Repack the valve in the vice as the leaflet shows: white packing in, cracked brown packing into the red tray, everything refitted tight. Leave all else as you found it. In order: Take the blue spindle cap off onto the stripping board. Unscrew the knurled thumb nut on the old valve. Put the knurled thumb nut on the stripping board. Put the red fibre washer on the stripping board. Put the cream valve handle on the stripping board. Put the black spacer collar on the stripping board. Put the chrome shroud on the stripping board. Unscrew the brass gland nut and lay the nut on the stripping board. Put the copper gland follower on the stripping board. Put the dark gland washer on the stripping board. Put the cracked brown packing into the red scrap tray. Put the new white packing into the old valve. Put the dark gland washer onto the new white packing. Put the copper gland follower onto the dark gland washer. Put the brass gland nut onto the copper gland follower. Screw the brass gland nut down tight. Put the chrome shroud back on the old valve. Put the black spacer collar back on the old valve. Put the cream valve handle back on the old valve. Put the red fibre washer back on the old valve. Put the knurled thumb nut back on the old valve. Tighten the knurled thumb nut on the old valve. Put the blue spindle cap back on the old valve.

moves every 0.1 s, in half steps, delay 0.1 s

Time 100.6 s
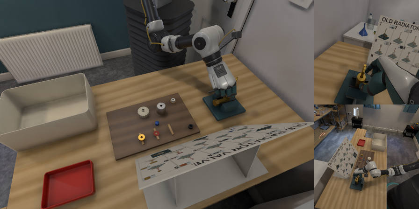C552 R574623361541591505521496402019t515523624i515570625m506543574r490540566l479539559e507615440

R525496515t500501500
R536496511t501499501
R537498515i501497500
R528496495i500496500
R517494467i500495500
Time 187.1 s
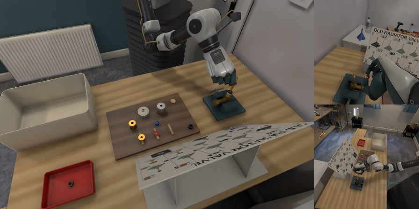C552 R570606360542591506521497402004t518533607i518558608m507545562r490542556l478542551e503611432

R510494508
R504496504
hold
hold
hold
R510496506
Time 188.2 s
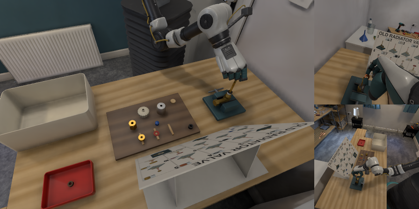C552 R578605362542591506521497402004t518533607i518558608m507545562r490542556l478542551e512610435

R506500504
hold
R500502502
R500504502
R500504502
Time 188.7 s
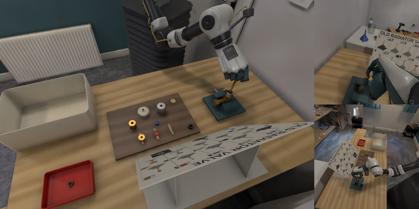C552 R579606362542591506521497402004t518533607i518558608m507545562r490542556l478542551e514610436

R500504502
R500510502
R498518504
R500530502
R500536502
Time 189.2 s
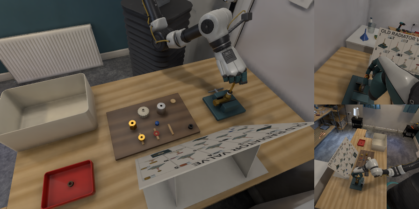C552 R579609362542591506521497402004t518533607i518558608m507545562r490542556l478542551e513611437

R500544504
R500548504
R500550502
R500542502
R498532502
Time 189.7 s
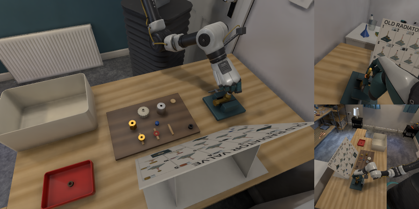C552 R579621362542591506521497402004t518533607i518558608m507545562r490542556l478542551e510614440

R500522502
hold
R500500504
hold
hold
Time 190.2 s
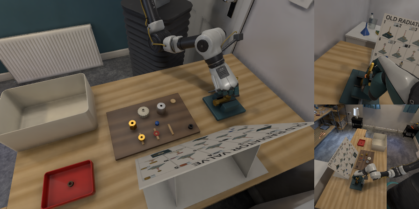C552 R579626362542591506521497402004t518533607i518558608m507545562r490542556l478542551e508616442

R500496502
Rt499506498i501493498r500501500
Rt501501505i499503509m500500502
Rt498482517i496524518m500499505r500499502l500499501
Rt498464517i495539515m500498508r500498506
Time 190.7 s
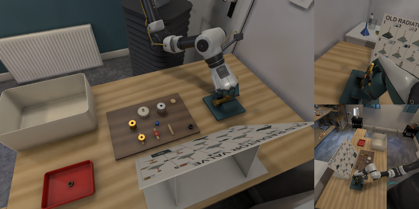C552 R579625362542590506521496402005t517532610i518558613m507545563r490543556l478542551e508616442

Rt498461509i499538506m500500506r500498508l501497505
Rt500476500m500500506l500500506
Rt500489498i502511498m500500505r500500504l501499506
Rt499495498
Rt499497499i500503499l501499502
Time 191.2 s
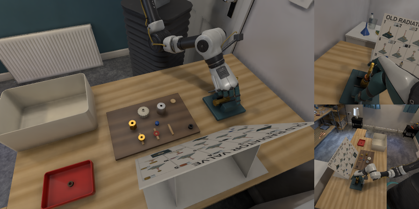C552 R579626362542591506521497402069t516490624i515604624m507543574r490540565l478539558e508616442

Rr500500501
Rl500500501
hold
Rt500502501i500499501
R500486502t500517502i499489502
R500470502
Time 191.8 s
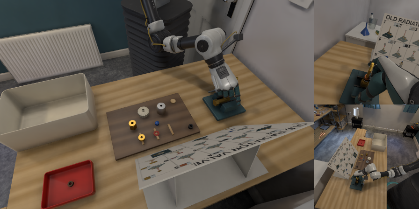C552 R579626362542591506521497402069t515489623i515604624m507543575r490540566l478539559e508616442

R500446502t500512500i500485501
R500426504t500508499i500489500
R498412504t500503500i500490500
R500400502t500506500i500497500
R486408499500504500500i500496500
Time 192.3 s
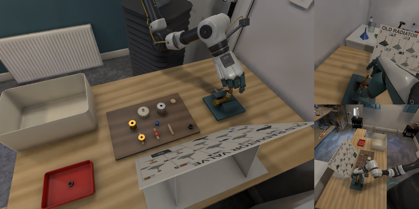C552 R579611362542591506521497402041t515508625i515585626m507543575r490540566l478539559e511612438

R466424495500512500500m500500499r500500499
R436462490500522502500m499500500r500500499
R413496487500532502500t500504500i500496500m500500499
R401524484502538504500t500499500i500499500m500500501
R399530484502542502500t500499500i500501500r500500501
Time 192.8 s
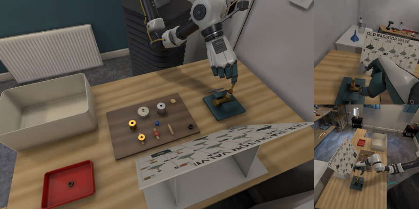C552 R566600359542591499504497400033t515513625i515580626m506543574r490540566l478539559e508609433

R399530482502542504500
R401530484500540504500
R401528482500540504500m500500499
R399530484502542502500
R399528482502542502500
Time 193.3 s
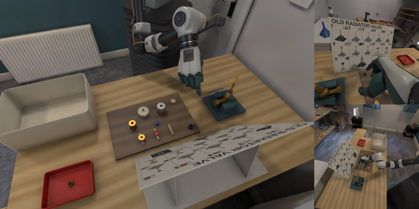C552 R540609354537592486470498405036t515512625i515582626m506544574r490540566l478539560e487613432

R401528482502540504500
R401530482500540504500
R401530482500542504500
R401530482502542504500
R399528482502542504500
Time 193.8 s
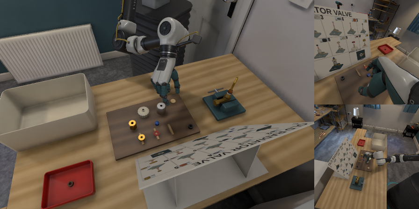C552 R516617348529593475439498421036t515512625i515582626m506543574r490540566l478539560e466610430

R401528482502542502500
R401530482500542502500
R403528481500540504500
R401530482502540504500
R415530483502536502500
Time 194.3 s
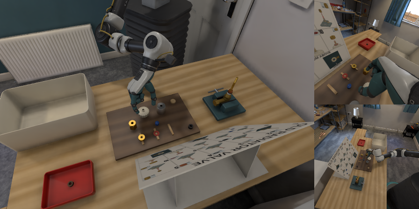C552 R491625343517593468415497447036t515512625i515582626m506543574r490540566l478539560e450601428

R431536486500530502500
R456536492500518502500
R478532497
R494520502
hold
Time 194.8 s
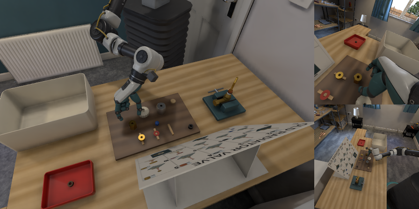C552 R478634340510594467407497463036t515512625i515582626m506543574r490540566l478539560e445598428

hold
hold
R506502490t500505500i500495500
R509508480
R511518476i500495500
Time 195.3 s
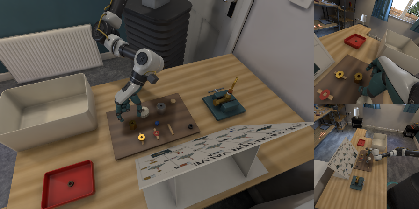C552 R478635339510594467407497463032t515514625i515579626m506543574r490540566l478539560e447599429

R509522480t500504500i500494500
R508522488t500504500i500494500
R504514494t500504500i500494500
Rt500504500i500493500
Rt500504500i500493500
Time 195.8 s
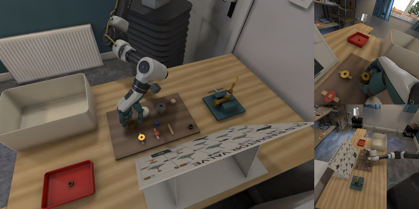C552 R480640335510594467407497462022t515520625i515571626m506543574r490540566l478539560e455605429

R500496502t500505500i500493500
Rt500505500i501493500
Rt500505500i501493500
Rt500503499i501495498
Rt501510497i502489496m500500498r500500498l500501498
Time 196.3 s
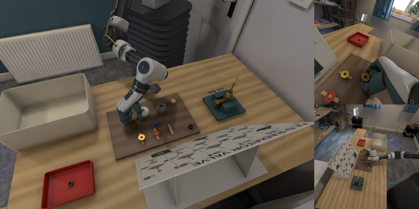C552 R480641335510594467407497462014t515524625i516563627m506543574r490540566l478539560e456605429

Rt501518495i502483494m500500497r500500497l501500497
Rt502521494i503482493m500500497r500500497l501501497
Rm500500497r500500497l501501497
Rm500500497r500500497
Rm500500497r500500497l500500498
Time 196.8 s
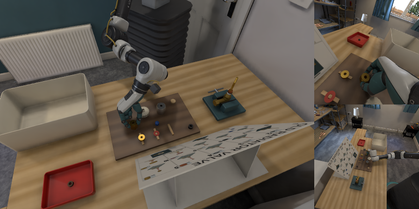C552 R480641335510594467407497462012t515525624i517562625m507544570r490540562l479540556e456605429

Rt502519495m500500497r500500497l500500498
hold
Rm500500497r500501497l500501498
R500492502
R500478502
R504464504t503520495m500501498r500501498l500501499
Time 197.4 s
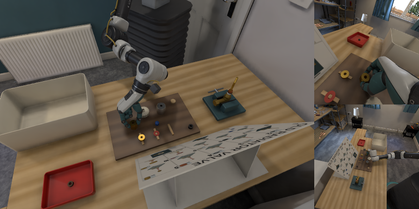C552 R480641335510594467407497463012t515525624i517562625m507544565r490541558l478541552e456605429

R520452509500492500500
R541446515500482500500
R563448520500472500500r500501499
R577456523500466500500
R585460527500462500500
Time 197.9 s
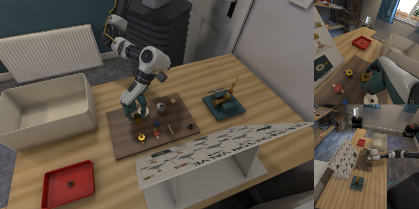C552 R487630337513594468412497453012t515526624i517562625m507545563r490542556l478542551e454603428

R585460527500460500500
R585462527500460500500
R585462525500460500500
R585462525500460500500
R585460525500460498500t504519495
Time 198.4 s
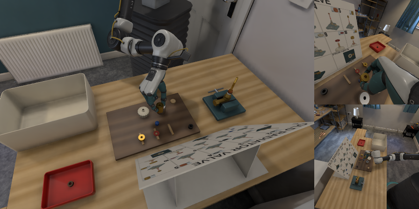C552 R508622343522594474432496427012t515526624i517562625m507545563r490543556l478542551e463608429

R587460527500460498500
R587460527500460500500
R587462527500460500500
R585462525500460500500
R585462525500462498500
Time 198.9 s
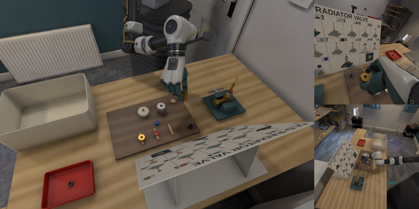C552 R530613349530594484460497408013t517525624i517562625m507545563r490543556l478542551e478611430

R587460527500460498500
R587460527500460498500
R585460527498460500500
R585460525500462500500
R585462525500462500500
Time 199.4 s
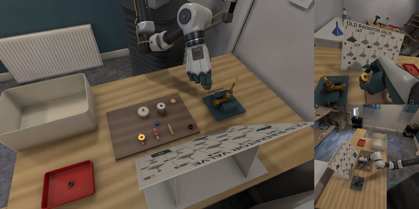C552 R551604355534594494493496400013t517525624i517562625m507545563r490543556l478542551e495611430

R577464523500466498500
R565472522500470498500
R547482516500480498500
R530492511500490500500
R514498507
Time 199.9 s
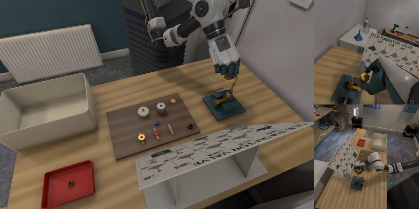C552 R568598360534594504519497402013t518525624i517562625m507545563r490543556l478542551e510607430

Rt501520494
hold
hold
hold
hold
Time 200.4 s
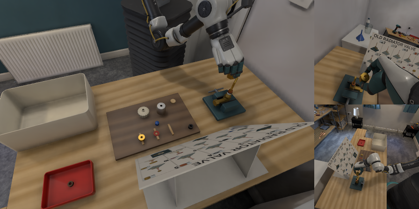C552 R570598361534594504521497402012t517526624i517562625m507545563r490543556l478542551e512606431

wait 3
R510496504
R522496507
R532498509
R532498509
R524498507
R514498505
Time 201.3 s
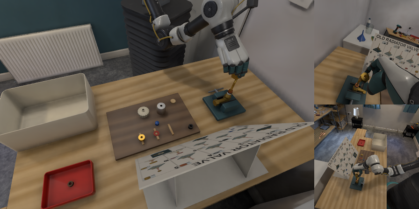C552 R575599361534594504521497402012t517526624i517562625m507545563r490543556l478542551e517606433

R506500504
R502502504
R500508504
R500518504
R500526502
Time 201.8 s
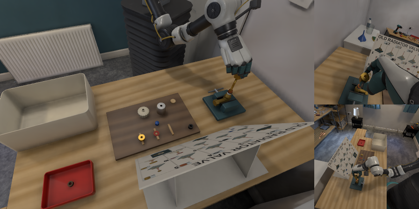C552 R577600362534594504520497402012t517526624i517562625m507545563r490543556l478542551e519606434

R500528502
R500522502
R500514502
R500508502
R498506502
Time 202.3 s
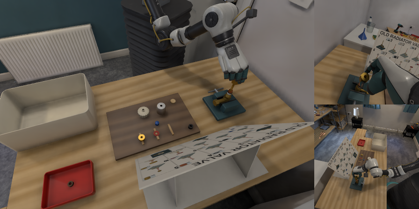C552 R577606361534594504521497402012t517526624i517562625m507545563r490543556l478542551e517608436

R498508502
R500514502
R500528504
R500540504
R500548502
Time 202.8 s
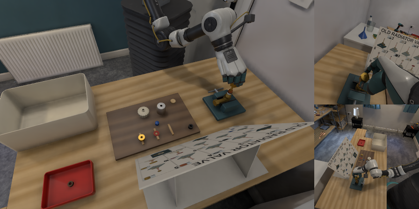C552 R577611361534594504521497402012t517526624i517562625m507545563r490543556l478542551e515610438

R500548502
R500540502
R498526504498502500500
R500512504498514500500
R500502504498530500500
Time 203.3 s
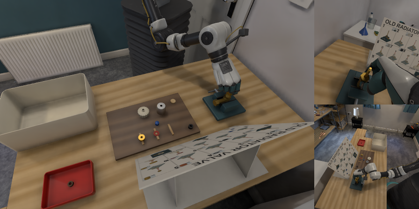C552 R577622361534594504520497402012t517526624i517562625m507545563r490543556l478542551e512614441

R500496504500546500500
R500496506500556500500i501483494
R502496506500562500500
R502496506498564500500
R502496506498560500500
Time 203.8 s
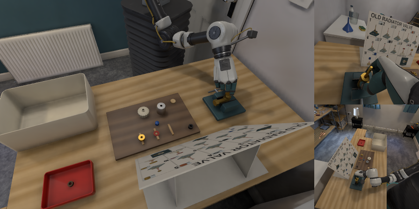C552 R577622362533594491483497402013t516525624i515562625m507545563r490543556l478542551e521613448

R502496504498552500500
R502496504500534500500
hold
hold
hold
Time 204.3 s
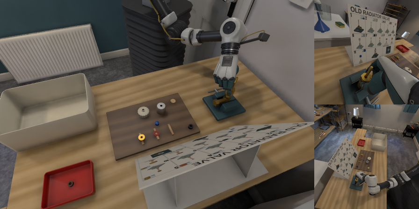C552 R577622362528594480450496413012t515526624i515562625m507545563r490543556l478542551e529610450

R500498500500502500500t502510498i502491498
R500498500500504500500t499500500i500499500
Rt500498500i500502500
R500498502500498500500t500496500i499504500
R498496502496478494500t501493500i500511500m500500502r500499502l500499501
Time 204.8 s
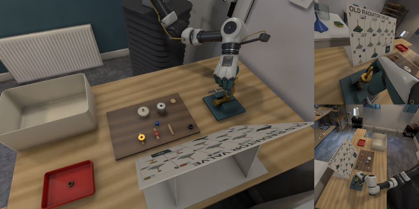C552 R577622362528594480449497414016t515523624i515564626m507545563r490543556l478542551e529609450

R496496502494454486500m500499505r500498506l501498505
R494496500496432488500t500499500i500506500m500500506r500499505l500499503
R496492498498420494500m500500506r500499503l501498503
R498490498500418498500m500500506r500500502l501498503
R500492500500426500500t500501500
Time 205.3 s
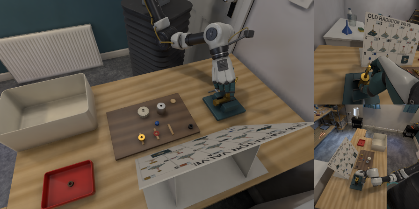C552 R577622362540591494493496400025t515519624i515574626m507544570r490541561l479539556e517615448

R500494502500452500500t500501500r500500502l500500502
Rr500500502
Rm500500501l500500501
Rr500500502l500500501
Rl500500501
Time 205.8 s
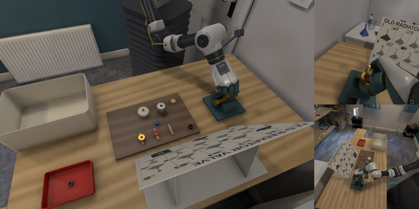C552 R577622362540591505521496402023t515520624i515574626m507544574r490541564l479539558e509615441

R494496492t500503500i500496500
R483496477t500509498i501491498m500500498r500500499l500501499
R487496478t500504499i500496499m499500500r500500501l500501500
R506496500t501511498i501491498m500500498r500500499l501501499
R528496513t502519496i502487497m500500497r500500497l501500497
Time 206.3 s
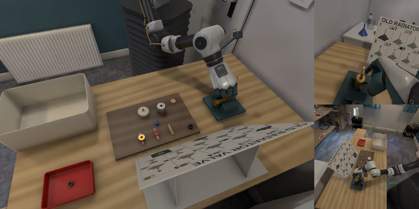C552 R575622359540591505521497402020t515520624i516567624m506544573r490540565l478539559e506614438

R540496507t503520495i502486496l501500497
R534496511t505501501i499509502m500500502r500500502l500500502
R519498533i498512503m500500502r500500502l500500503
R497500534t509504501i497514503m500500502l500500502
R479500515i499504500m500500502r499500501l500500501
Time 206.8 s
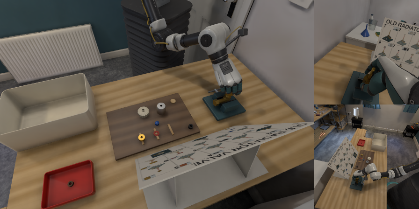C552 R580622364540591505521497402018t515523624i515569626m507544572r491540565l479539559e512614442

R470496499t501500500i500499500
R462494499t498500500r500500501
R472496493i500497500
R491496470i500495499
R511496468
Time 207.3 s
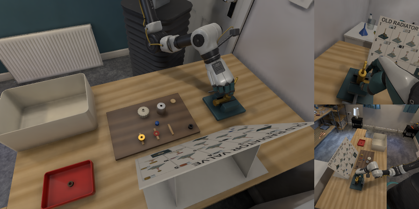C552 R574622363540591505521497402018t515524625i515571626m507544574r490540566l479539559e505616441

R526494489i500499500
R534496511i500501500
R542498508
R532498513t505504500
R511498534t506507499
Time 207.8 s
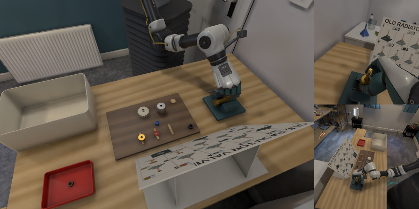C552 R580622360540591506521497402024t512518625i515570625m507544574r490540566l479539559e510613440

R487498536t504508499
R475496517t501503499
R470494501t499499500
R462496499t498498500
R470498493i500497500
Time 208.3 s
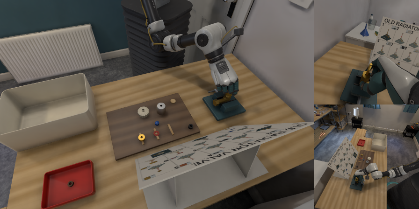C552 R577622364541591505521496402018t516525624i515573626m507544575r490540566l479539559e509616442

R487496468i500495499
R511494466i500495499
R526496489i500499500
R534498511
R540498511
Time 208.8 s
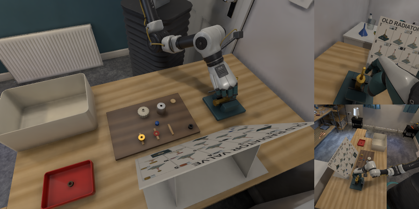C552 R576622360540591506521497402020t511521624i515569625m507544574r490540566l479539559e507614439

R532496513t505504500
R511498534t506507500
R487498536t504508500
R473496517t501503500
R470494501t499500500
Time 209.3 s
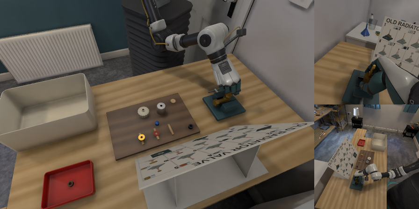C552 R579622365541591505521497402017t517525624i515571626m507544575r490540566l479539559e511615443

R464496499t498498500
R470496493
R487496470
R509496466i500495499
R524496489i500499500
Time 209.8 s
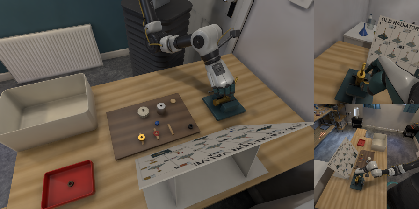C552 R574622360540591505521496402018t515524624i515570626m507544574r490540566l479539559e505616440

R534496509
R540498509i500501500
R532496513t505504500
R511498534t506508500
R487498538t504508499
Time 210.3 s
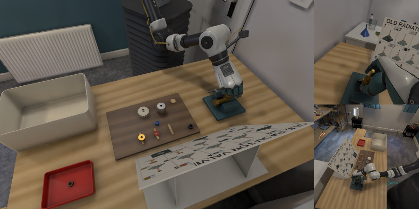C552 R581622361540591506521497402021t514520625i515570625m507544574r490540566l479539559e512613440

R475498517t501503499
R470496501t499500500
R462496499t498498500
R470496493i499497499
R487496468i499495499
